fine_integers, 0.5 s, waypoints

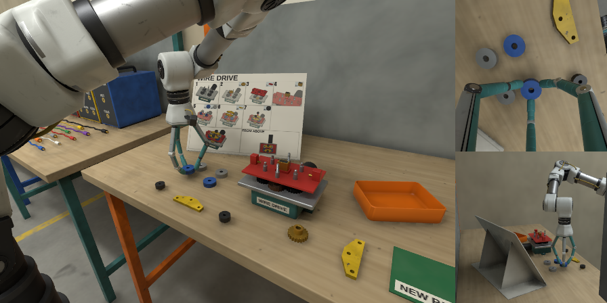R 458 -121 854, 0 0 -100, -59 81 0, 33, tips 0 -23 198, 19 12 200, -20 11 199. Base. Camera -4 -593 1205, 74 52 -42, 55 -83 -5
45829,-12073,85381,9789,-29851,-4,3291,0,-2271,19846,1948,1186,19960,-2013,1123,19908,0,0,0

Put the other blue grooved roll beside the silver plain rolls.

45727,-12047,83611,9787,-29848,1,3432,0,-2387,19860,2064,1245,19970,-2133,1173,19920,-2,-7,0
